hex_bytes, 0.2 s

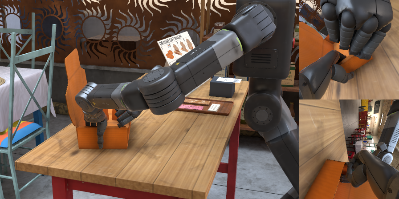R -106 489 1310, -71 70 11, -17 -2 -98, 0, tips 18 40 106, 19 50 107, 7 45 63, -10 43 56, -22 42 51. L -163 551 1303, 0 100 0, -1 0 -100, 15, tips 15 -32 124, 21 -61 125, 4 -61 126, -13 -63 122, -28 -64 109. Base. Camera 574, 0 29 96, 100 0 0

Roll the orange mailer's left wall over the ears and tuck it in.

800800800800800800FFF8008008008008008008008008008008008008008008007FD7FA807800800800D968008008008008008007FF7EF801800800800800800800800800800
